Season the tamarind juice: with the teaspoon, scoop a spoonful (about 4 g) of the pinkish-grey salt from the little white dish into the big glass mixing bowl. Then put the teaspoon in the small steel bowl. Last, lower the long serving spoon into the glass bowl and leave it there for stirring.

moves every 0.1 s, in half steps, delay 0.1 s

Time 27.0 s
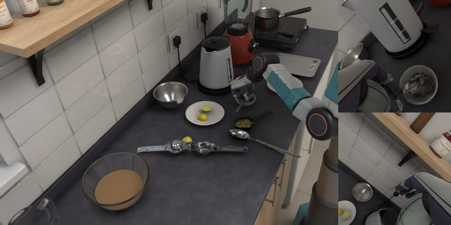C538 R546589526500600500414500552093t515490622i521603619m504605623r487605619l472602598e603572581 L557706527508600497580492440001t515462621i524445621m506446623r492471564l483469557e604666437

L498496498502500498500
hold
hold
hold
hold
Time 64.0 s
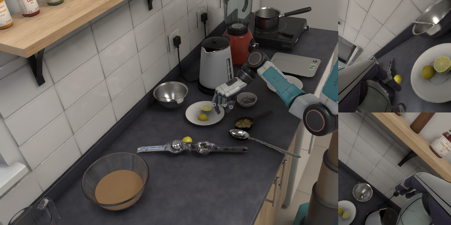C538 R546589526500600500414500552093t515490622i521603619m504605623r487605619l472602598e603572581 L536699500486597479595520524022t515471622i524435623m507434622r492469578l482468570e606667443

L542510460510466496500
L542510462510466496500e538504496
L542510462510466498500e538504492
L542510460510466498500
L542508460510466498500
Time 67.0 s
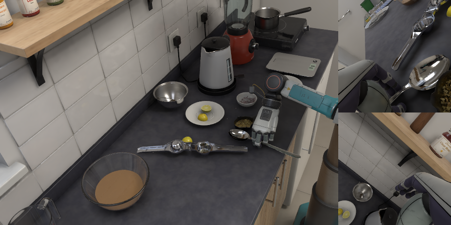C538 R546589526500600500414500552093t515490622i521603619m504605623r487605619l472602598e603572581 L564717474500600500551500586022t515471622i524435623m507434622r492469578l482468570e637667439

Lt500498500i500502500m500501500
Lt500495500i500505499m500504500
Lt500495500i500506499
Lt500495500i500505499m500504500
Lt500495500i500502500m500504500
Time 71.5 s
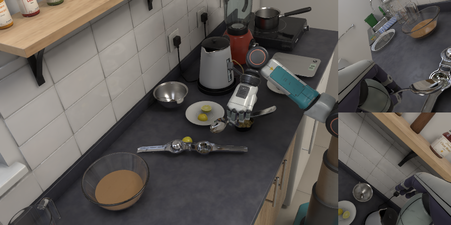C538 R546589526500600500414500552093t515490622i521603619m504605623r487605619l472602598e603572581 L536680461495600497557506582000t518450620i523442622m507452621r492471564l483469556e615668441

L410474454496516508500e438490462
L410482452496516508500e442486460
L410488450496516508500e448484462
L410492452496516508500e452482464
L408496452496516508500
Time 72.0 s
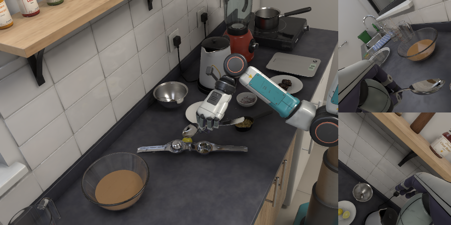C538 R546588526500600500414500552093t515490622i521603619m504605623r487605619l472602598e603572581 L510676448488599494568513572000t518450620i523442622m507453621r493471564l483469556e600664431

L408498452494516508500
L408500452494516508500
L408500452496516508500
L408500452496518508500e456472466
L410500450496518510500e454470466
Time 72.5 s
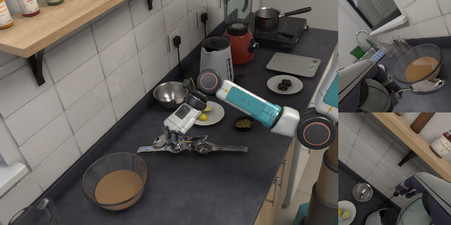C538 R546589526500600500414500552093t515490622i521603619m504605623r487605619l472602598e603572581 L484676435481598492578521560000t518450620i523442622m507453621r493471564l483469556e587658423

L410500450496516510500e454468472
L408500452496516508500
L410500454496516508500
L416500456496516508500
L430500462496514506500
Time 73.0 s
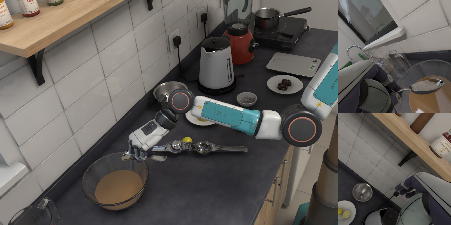C538 R546589526500600500414500552093t515490622i521603619m504605623r487605619l472602598e603572581 L459676422473596491584528546000t518450620i523442622m507453621r493471564l483469556e573648418

L444500470498510506500
L462500480498508504500
L476500488
L490500496500502502500
hold
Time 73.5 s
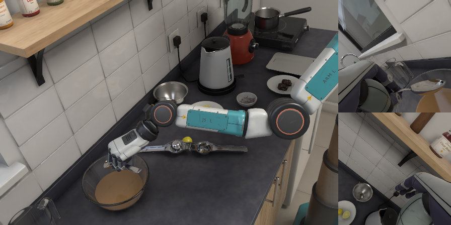C538 R546589526500600500414500552093t515490622i521603619m504605623r487605619l472602598e603572581 L449676416470595492586531541000t518450620i523442622m507453621r493471564l483469556e566642418

L502498500500500502500
hold
L502502500
L502512502
L502524502
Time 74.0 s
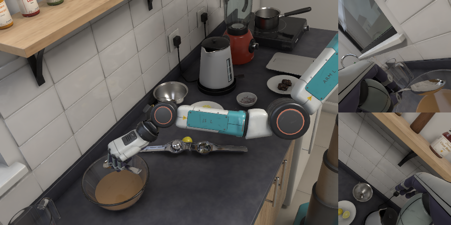C538 R546589526500600500414500552093t515490622i521603619m504605623r487605619l472602598e603572581 L449677416469595492586532541000t518450620i523442622m507453621r493471564l483469556e567643418

L500540502498500498500
L500554502498498498500
L502564502
L502564502
L502562502498498498500
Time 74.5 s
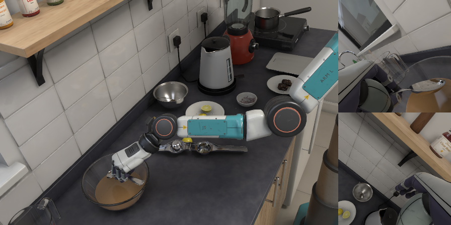C538 R546589526500600500414500552093t515490622i521603619m504605623r487605619l472602598e603572581 L449694417471595490586531541000t518450620i523442622m507453621r493471564l483469556e566644423

L502556502
L500542504496500498500
L498528504494500496500
L498516502492500494500
L500512504494500496500
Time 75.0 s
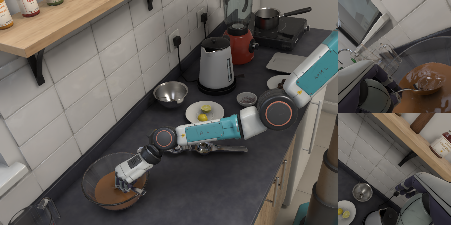C538 R546589526500600500414500552093t515490622i521603619m504605623r487605619l472602598e603572581 L449703417474596486587530540000t518450620i523442622m507453621r493471564l483469556e562642430

L500506502496500498500
hold
hold
L502500500
hold
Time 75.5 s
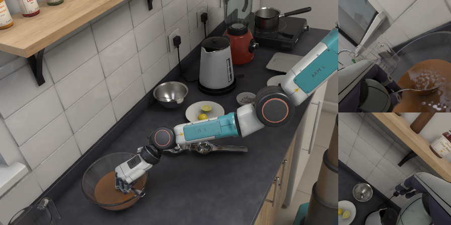C538 R546589526500600500414500552093t515490622i521603619m504605623r487605619l472602598e603572581 L448704418475595484587530540000t518450620i523442622m507453621r493471564l483469556e561642431

hold
hold
hold
hold
hold
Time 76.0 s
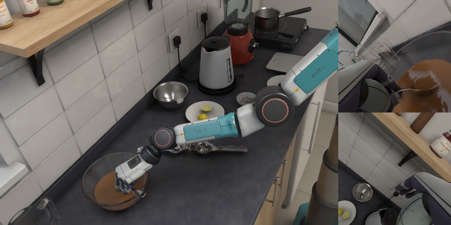C538 R546589526500600500414500552093t515490622i521603619m504605623r487605619l472602598e603572581 L449704418475595484587529540000t518450620i523442622m507453621r493471564l483469556e561642431

hold
hold
hold
hold
hold
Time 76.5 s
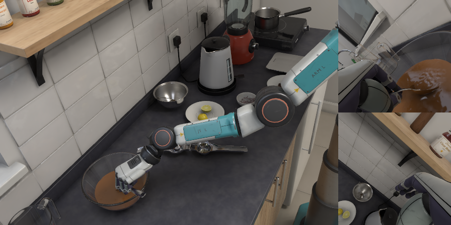C538 R546589526500600500414500552093t515490622i521603619m504605623r487605619l472602598e603572581 L449704418475595484587529540000t518450620i523442622m507453621r493471564l483469556e561642431

hold
hold
hold
hold
hold
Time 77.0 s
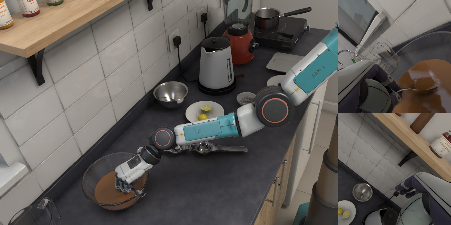C538 R546589526500600500414500552093t515490622i521603619m504605623r487605619l472602598e603572581 L449704418475595484587529540000t518450620i523442622m507453621r493471564l483469556e561642431

hold
hold
hold
hold
hold
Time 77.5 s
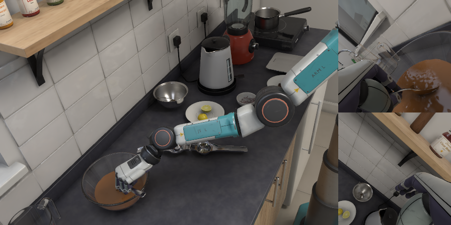C538 R546589526500600500414500552093t515490622i521603619m504605623r487605619l472602598e603572581 L449704418475595484587529540000t518450620i523442622m507453621r493471564l483469556e561642431

hold
hold
hold
hold
hold
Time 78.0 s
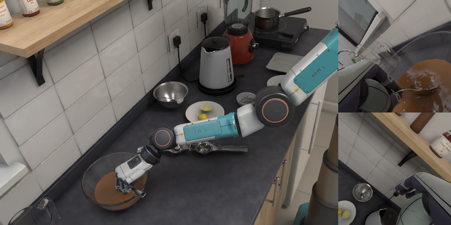C538 R546589526500600500414500552093t515490622i521603619m504605623r487605619l472602598e603572581 L449704418475595484587529540000t518450620i523442622m507453621r493471564l483469556e561642431

hold
hold
hold
hold
hold
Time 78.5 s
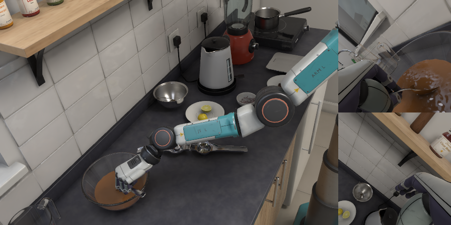C538 R546589526500600500414500552093t515490622i521603619m504605623r487605619l472602598e603572581 L449704418475595484587529540000t518450620i523442622m507453621r493471564l483469556e561642431

hold
hold
hold
hold
hold
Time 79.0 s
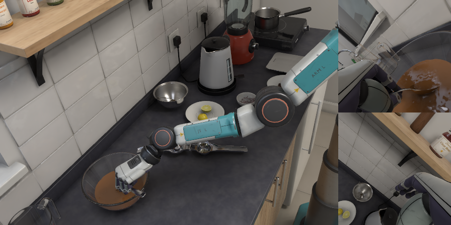C538 R546589526500600500414500552093t515490622i521603619m504605623r487605619l472602598e603572581 L449704418475595484587529540000t518450620i523442622m507453621r493471564l483469556e561642431

hold
hold
hold
hold
hold
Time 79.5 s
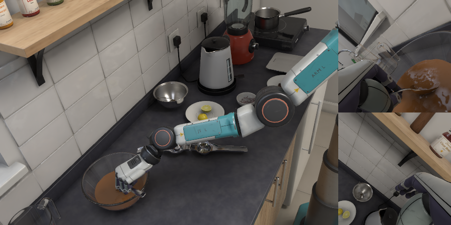C538 R546589526500600500414500552093t515490622i521603619m504605623r487605619l472602598e603572581 L449704418475595484587529540000t518450620i523442622m507453621r493471564l483469556e561642431

hold
hold
hold
hold
hold
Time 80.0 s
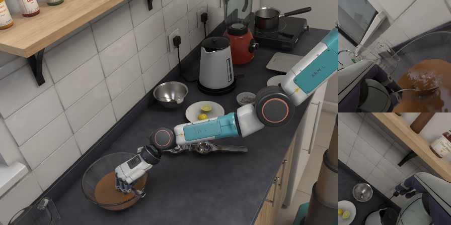C538 R546589526500600500414500552093t515490622i521603619m504605623r487605619l472602598e603572581 L449704418475595484587529540000t518450620i523442622m507453621r493471564l483469556e561642431

hold
hold
hold
hold
hold
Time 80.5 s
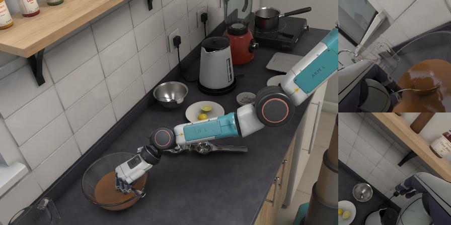C538 R546589526500600500414500552093t515490622i521603619m504605623r487605619l472602598e603572581 L449704418475595484587529540000t518450620i523442622m507453621r493471564l483469556e561642431

hold
hold
hold
hold
hold
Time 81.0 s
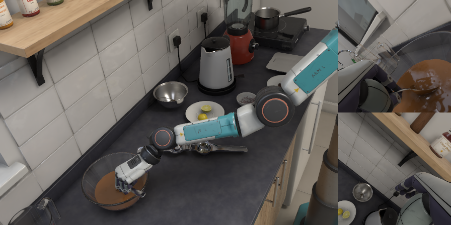C538 R546589526500600500414500552093t515490622i521603619m504605623r487605619l472602598e603572581 L449704418475595484587529540000t518450620i523442622m507453621r493471564l483469556e561642431

hold
hold
hold
hold
hold
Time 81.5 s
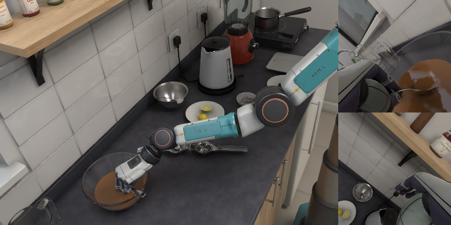C538 R546589526500600500414500552093t515490622i521603619m504605623r487605619l472602598e603572581 L449704418475595484587529540000t518450620i523442622m507453621r493471564l483469556e561642431

hold
hold
hold
hold
hold
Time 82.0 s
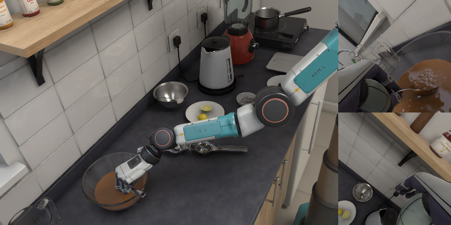C538 R546589526500600500414500552093t515490622i521603619m504605623r487605619l472602598e603572581 L449704418475595484587529540000t518450620i523442622m507453621r493471564l483469556e561642431

hold
hold
hold
hold
hold
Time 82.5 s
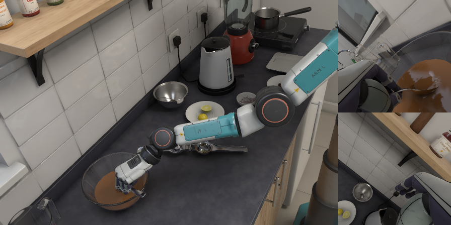C538 R546589526500600500414500552093t515490622i521603619m504605623r487605619l472602598e603572581 L449704418475595484587529540000t518450620i523442622m507453621r493471564l483469556e561642431

hold
hold
hold
hold
hold
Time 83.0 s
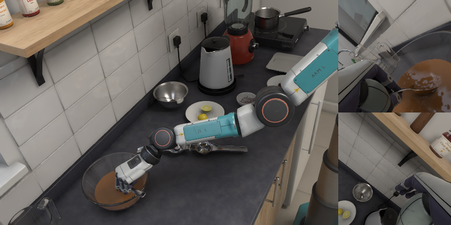C538 R546589526500600500414500552093t515490622i521603619m504605623r487605619l472602598e603572581 L449704418475595484587529540000t518450620i523442622m507453621r493471564l483469556e561642431

hold
hold
hold
hold
hold
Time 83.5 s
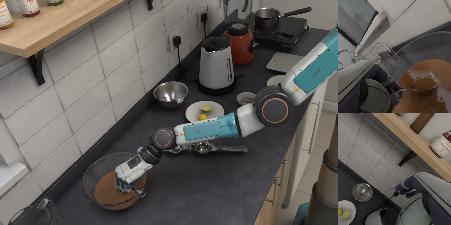C538 R546589526500600500414500552093t515490622i521603619m504605623r487605619l472602598e603572581 L449704418475595484587529540000t518450620i523442622m507453621r493471564l483469556e561642431

hold
hold
hold
Lt500492496i499505498m499503498r500500499
Lt500501500i500499500m500499500r500500501l499500500
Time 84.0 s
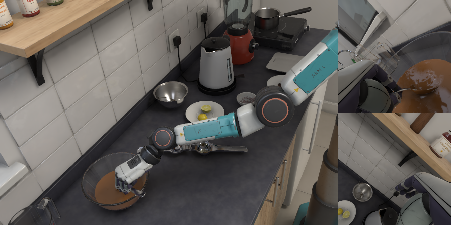C538 R546589526500600500414500552093t515490622i521603619m504605623r487605619l472602598e603572581 L449704418475595484587529540000t518450620i524442622m507453621r493471564l483469556e561642431

Lr499500500l499500500
Lt500501500r500500499l501500500
Lt499501500i499500500m500499500r500500499l501500500
Lt499503500i500499500m501497500r500500501l501500501
Lt498508501i500496501m501492501r500500503l500500502
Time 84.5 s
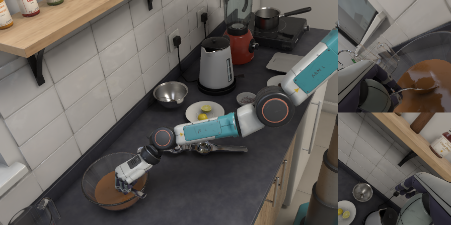C538 R546589526500600500414500552093t515490622i521603619m504605623r487605619l472602598e603572581 L449704418475595484587529540000t519452620i523440622m507451621r493471564l483469556e561642431

Lt497514502i500492501m501488501l500501506
Lt497518503i500490501m501487502r499499509l500500506
Lt497515501i500490500m499486501l500499510
Lt499510500i500495499r499499506
Lt499505500i500499499m498494501r500499503l500499503
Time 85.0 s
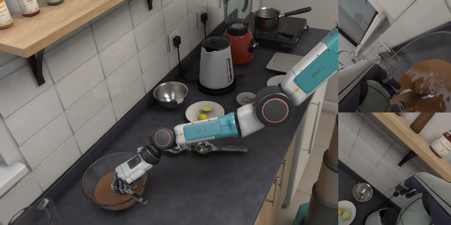C538 R546589526500600500414500552093t515490622i521603619m504605623r487605619l472602598e603572581 L449704418475595484587529540026t516471622i524428623m507433622r492470574l483469566e561642431

Li500502500r500499503l500499502
Li500503500l500499502
L502494500t500501500l500499504
L504484502
L508472504
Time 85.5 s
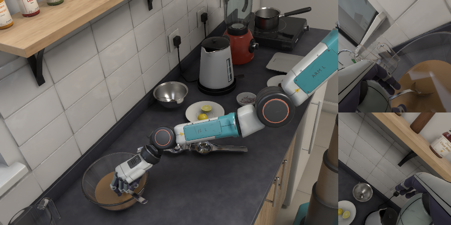C538 R546589526500600500414500552093t515490622i521603619m504605623r487605619l472602598e603572581 L449703418475595484587529540028t515474622i524431623m506431623r492469578l482468569e562642430

L510460504
L510446506l500500501
L510430506
L514418506e516502468
L520410508e514500466
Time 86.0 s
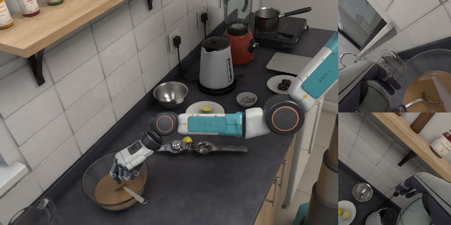C538 R546589526500600500414500552093t515490622i521603619m504605623r487605619l472602598e603572581 L452686420475595484587530540028t515474622i524431623m506431623r492469578l482468570e567645423

L536418514
L554432518
L560448522
L554462520
L542476516
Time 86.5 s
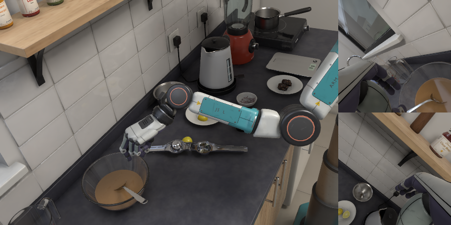C538 R546588526500600500414500552093t515490622i521603619m504605623r487605619l472602598e603572581 L465669424474595484587530540028t515474622i524431623m506431623r492469578l482468570e576649417

L528486510
L514492504
L506496502
hold
hold
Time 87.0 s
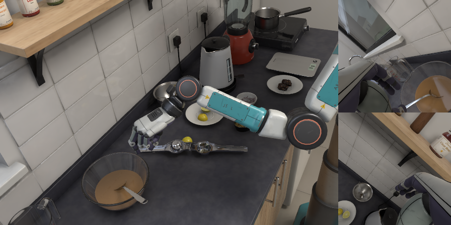C538 R546589526500600500414500552093t515490622i521603619m504605623r487605619l472602598e603572581 L469667426475595484587530540028t515474622i524431623m506431623r492469578l482468570e578650416

hold
hold
hold
hold
hold
